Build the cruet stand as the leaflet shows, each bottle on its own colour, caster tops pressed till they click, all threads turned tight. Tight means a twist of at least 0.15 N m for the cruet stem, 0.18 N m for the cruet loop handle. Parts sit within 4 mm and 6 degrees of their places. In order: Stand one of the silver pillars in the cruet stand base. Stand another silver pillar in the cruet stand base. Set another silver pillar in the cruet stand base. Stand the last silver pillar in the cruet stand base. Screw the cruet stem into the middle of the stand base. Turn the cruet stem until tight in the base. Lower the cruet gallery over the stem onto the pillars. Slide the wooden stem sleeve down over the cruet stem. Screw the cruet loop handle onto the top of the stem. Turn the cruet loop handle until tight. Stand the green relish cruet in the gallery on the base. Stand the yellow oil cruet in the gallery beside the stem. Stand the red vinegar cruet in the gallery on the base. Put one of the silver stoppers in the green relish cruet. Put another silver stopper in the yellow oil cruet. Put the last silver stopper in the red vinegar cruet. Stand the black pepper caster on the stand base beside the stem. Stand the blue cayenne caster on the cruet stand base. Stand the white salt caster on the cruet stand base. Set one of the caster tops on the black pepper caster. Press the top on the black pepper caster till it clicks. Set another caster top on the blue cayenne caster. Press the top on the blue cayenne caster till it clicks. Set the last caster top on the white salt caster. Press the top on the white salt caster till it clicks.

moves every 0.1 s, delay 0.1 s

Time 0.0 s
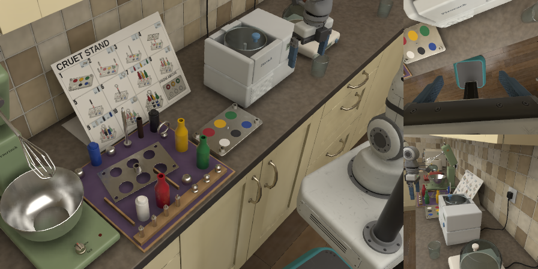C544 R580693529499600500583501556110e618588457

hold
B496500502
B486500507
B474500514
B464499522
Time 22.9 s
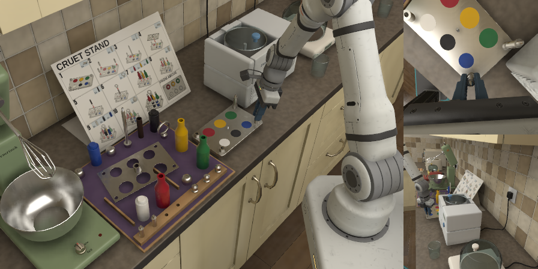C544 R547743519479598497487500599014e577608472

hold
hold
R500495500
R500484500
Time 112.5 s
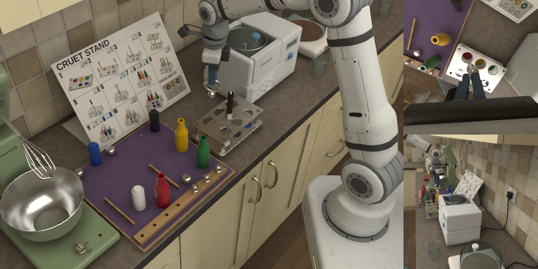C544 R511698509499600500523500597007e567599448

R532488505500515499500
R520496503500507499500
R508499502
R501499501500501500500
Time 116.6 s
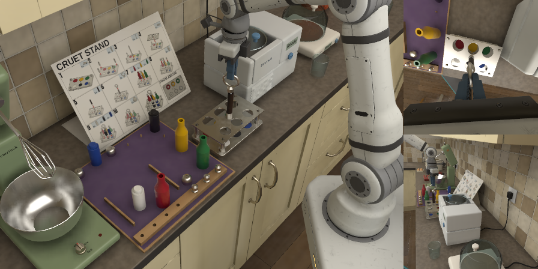C544 R523696511500600499541501591007e575596446

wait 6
R500501500
hold
hold
R500502500
hold
hold
hold
R501501500
R500501499
R499502499
R499502500
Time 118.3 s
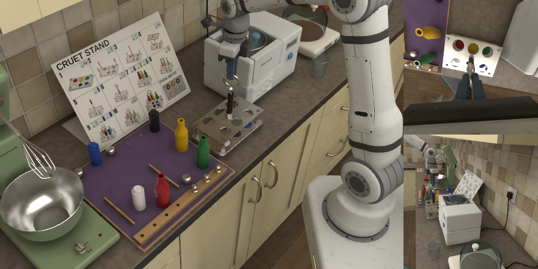C544 R523696511499600499541501591007e575596446

hold
R499501501499500500500
hold
R500502502
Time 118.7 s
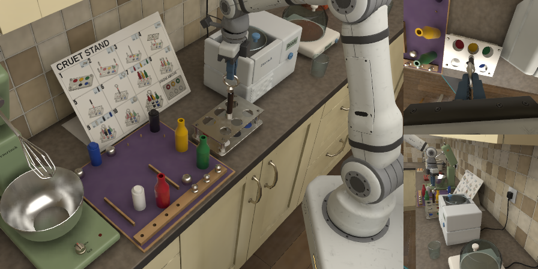C544 R523696511500600499541501591007e574596446

R501502501
R501501501
R502501500
hold
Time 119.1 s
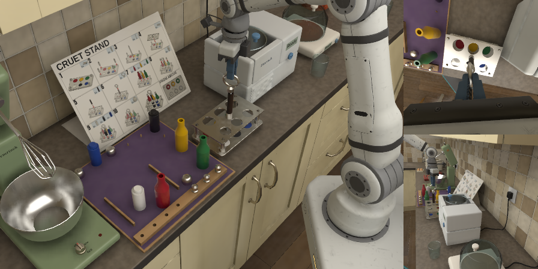C544 R523696511500600498541502591007e574596446

R502502499
R501501499
hold
R500500500
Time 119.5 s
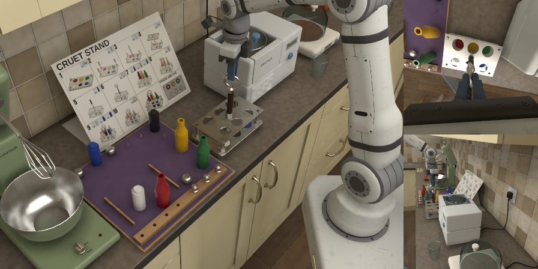C544 R523697511500600499541501591007e575596446

R500501500
R500502500
R500502500
R500502500
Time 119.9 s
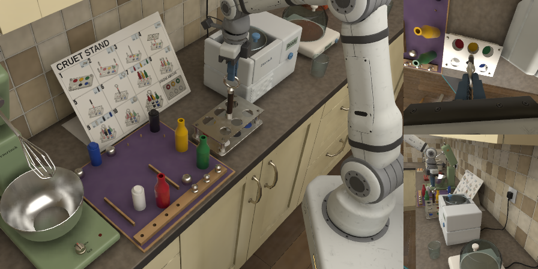C544 R523697511500600499541501591007e574596446

R500503500
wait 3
R500502500
R500502500500500499500
hold
R501501500
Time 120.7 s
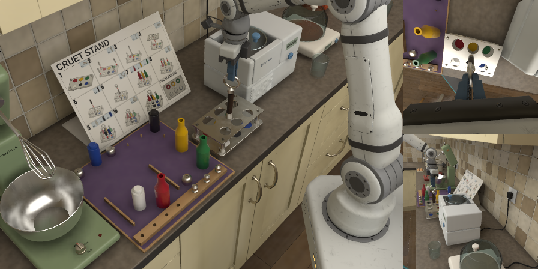C544 R523697511500600499541501591007e574596446

hold
R501502499
hold
R500502499
R499502500
hold
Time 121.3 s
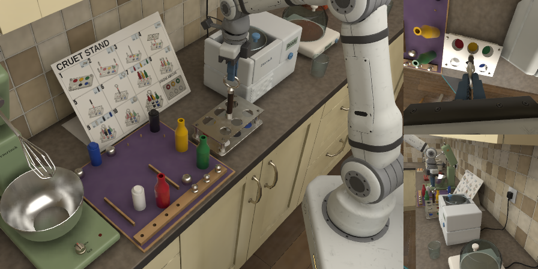C544 R523697511500600499541501591007e574596446

R500501500
R500501501
R501502501
hold
R502502501
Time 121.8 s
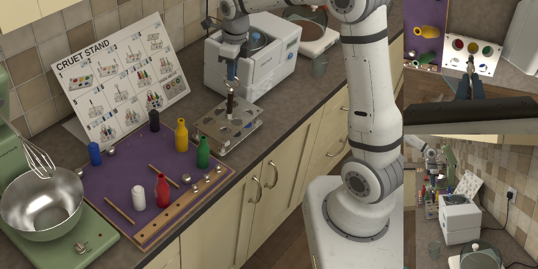C544 R523697511500600499541501591007e574596446

hold
R502501500
R503501500
R503502499
hold
R503501498
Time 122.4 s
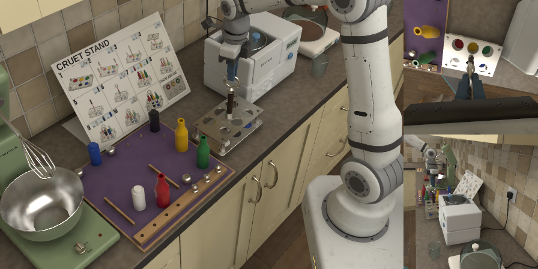C544 R523697511500600499541501591007e575596446

R501499500500500500500
hold
hold
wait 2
R501499500500524500500
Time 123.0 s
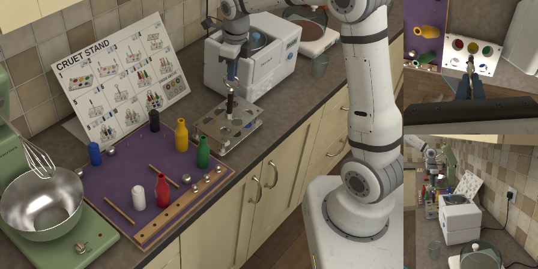C544 R523697511500600499541501591007e575596446

R501499500500548500500
R501499500501559500500
R501499500501559500500
R501499500501560500500
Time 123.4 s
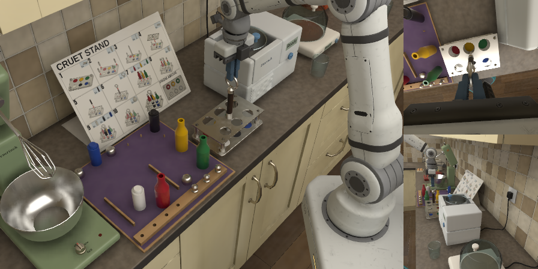C544 R523697511499600499582501557007e575596446

R501499500501560500500
R501500500501560500500
R501500500501560500500
R501499500501560500500
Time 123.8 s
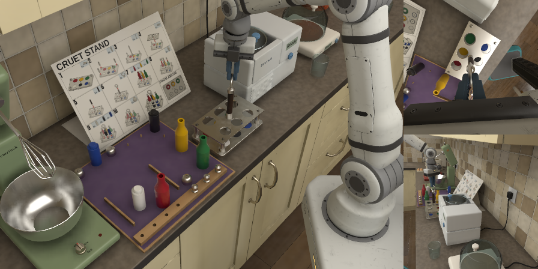C544 R523697511499600499597501475007e575596446

R501499500501560499500
R501499500501560499500
R501499500501560499500
R501499500501560500500
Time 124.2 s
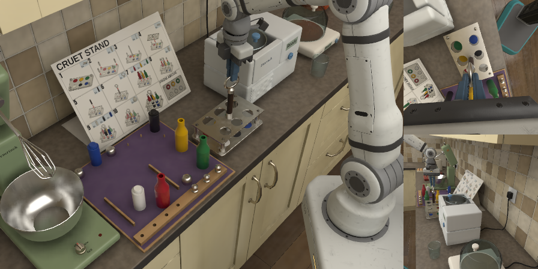C544 R523697511499600500545501411007e575596445

R501500500501560500500
R501500500501560499500
R501500500501556499500
R501499500500536500500
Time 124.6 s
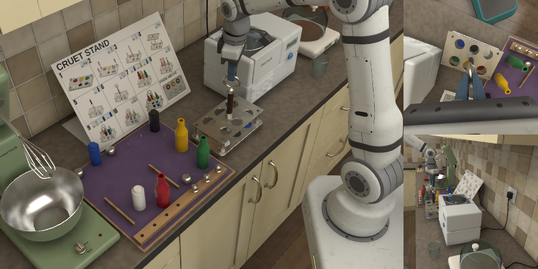C544 R523697511500600501461501408007e575596445

R501499500500514500500
hold
hold
R501500500500498500540
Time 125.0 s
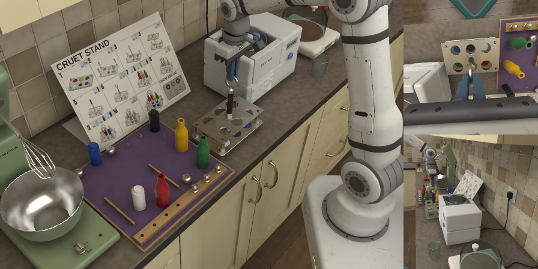C544 R523697511500600501434501425007e575596445

R501500500500495500540
R501500500500489500540
R501500500500481500540
R500499500500464500536
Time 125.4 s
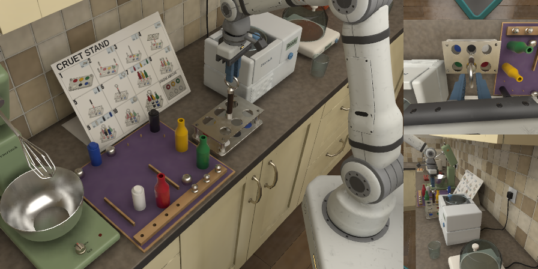C544 R524697511500600501442501418024e575596445

R499499500500448500500
R499500500500441500500
R500500500499439500500
R500500500499439499500
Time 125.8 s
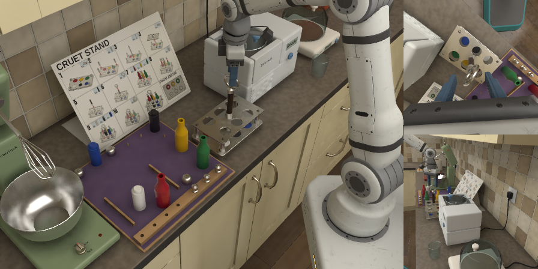C544 R523697511499600501512501401056e575596445

R500500500499439500500
R499500500500439500500
R500500500500439500500
R500500500500439500500
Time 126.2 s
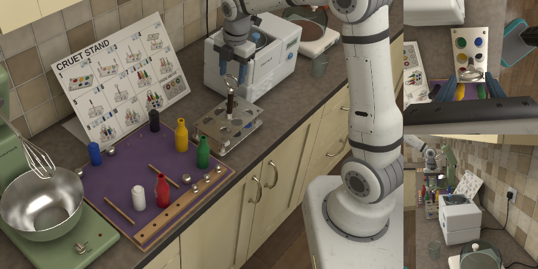C544 R523697511499600501584501446056e575596445

R500500500499439500500
R499499500499439499500
R499499500500439499500
R500500500500439500500
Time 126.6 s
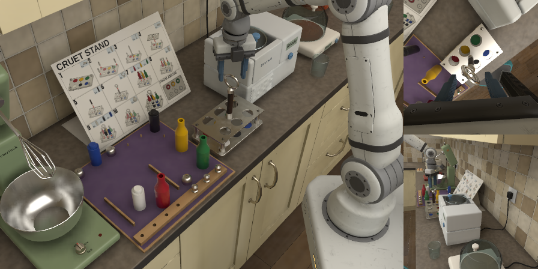C544 R523697511500600500595500531056e575596446

R501500500499439500500
R500500500499439500500
R499500500500439500500
R500500500500439500500
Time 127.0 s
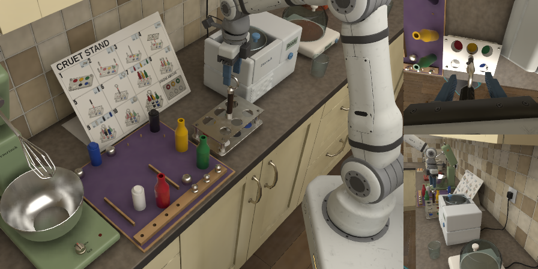C544 R523697511500600499537501593056e574596446

R500500500500439500500
R500500500499439500500
R500500500499439500500
R500500500500439500500
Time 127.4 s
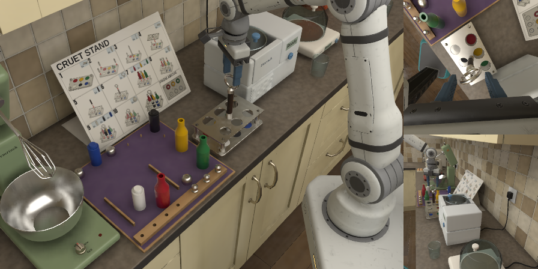C544 R523697511500600499452501588056e574596446

R500500500500439500500
R500499500499439500500
R500499500499439500500
R500500500499439501500
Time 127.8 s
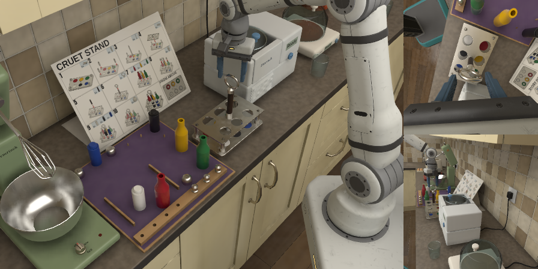C544 R523697511501600499402501519056e574596446

R499500500500443501500
R500500500500464500500
R500500500500486500500
hold
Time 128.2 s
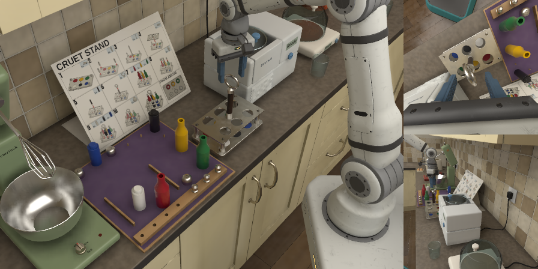C544 R523697511500600500410500456056e574596446

hold
R500500500500501500460
R500500500500502500460
R500500500500504500460
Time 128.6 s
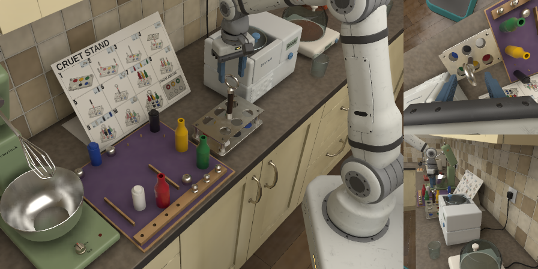C544 R523697511500600500410500456049e574596446

R500500500500505500460
R500500500500508500464
R500499500500514500500
R500499499500531500500
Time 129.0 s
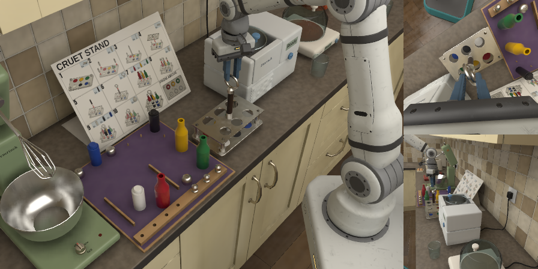C544 R523697511500600499406500465014e574596446

R499500499500550500500
R498500500501560500500
R498500500501562500500
R498500499501562500500
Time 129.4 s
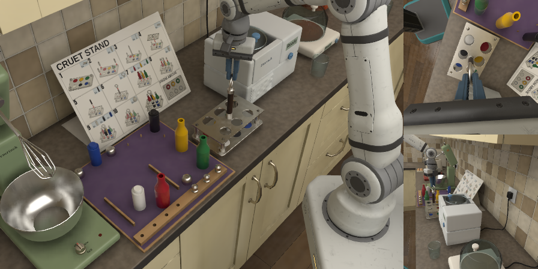C544 R523697511500600499406500533007e574596446

R498500500501562500500
R498500500501562500500
R497500500501562500500
R497500500501562500500
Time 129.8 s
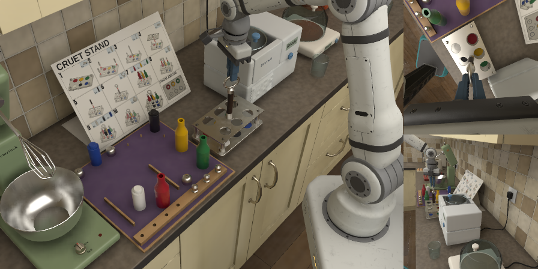C544 R523697511500600500466500594007e574596446

R497500500501562501500
R497500500501562501500
R497500501501562500500
R497500501501562500500
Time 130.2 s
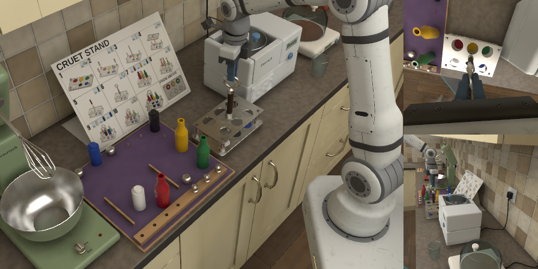C544 R523697511500600500552500586007e574596446

R498500501501562501500
R498500501501562501500
R498500501501562500500
R498500501501562500500
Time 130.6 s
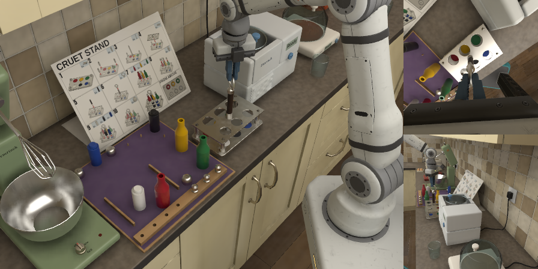C544 R523697511500600500599500514007e574596446

R498500501502562500500
R499500501502562500500
R499500501502561500500
R499500501501562500500
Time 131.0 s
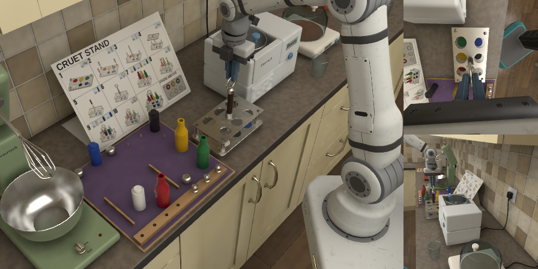C544 R523697511501600500573499432007e574596446

R499500501501562500500
R499500501501561500500
R499500501501561500500
R499500500501561500500
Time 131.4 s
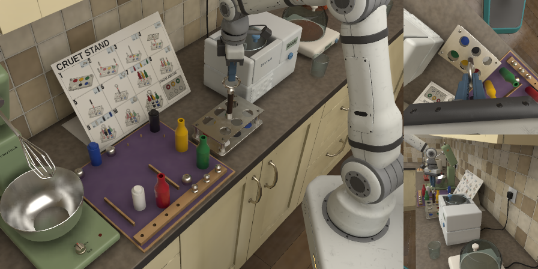C544 R523697511501600499494499400007e574596446

R499500500501558500500
R499500500501537500500
R499500500500515500500
hold
